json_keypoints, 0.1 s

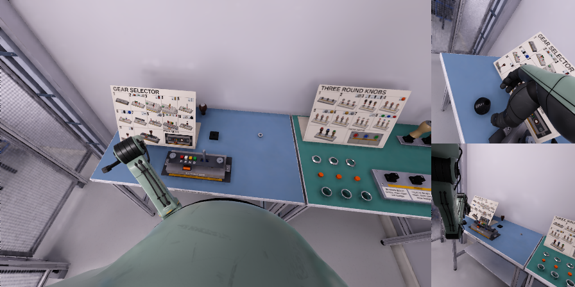R 470 392 958, 4 -2 -100, 81 58 2, 71, tips 19 12 149, 31 102 150, 8 102 150, -13 48 80. Base. Camera 102 9 1647, 58 6 -81, 11 -99 0
{"arm": {"points": [465.4, 394.0, 1078.3, 433.1, 365.8, 957.4, 507.0, 418.3, 959.4], "thumb": [19.4, 12.0, 148.6], "index": [30.7, 101.7, 149.9], "middle": [8.2, 101.9, 149.9], "ring": [-13.4, 48.4, 79.7]}, "base": [0.0, 0.0, 0.000]}

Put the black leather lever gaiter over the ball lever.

{"arm": {"points": [464.2, 406.0, 1043.7, 431.7, 379.5, 922.9, 500.0, 435.3, 924.6], "thumb": [19.4, 14.9, 148.6], "index": [30.7, 99.7, 149.9], "middle": [8.2, 99.9, 149.8], "ring": [-13.4, 48.5, 79.0]}, "base": [0.2, 0.0, 0.001]}
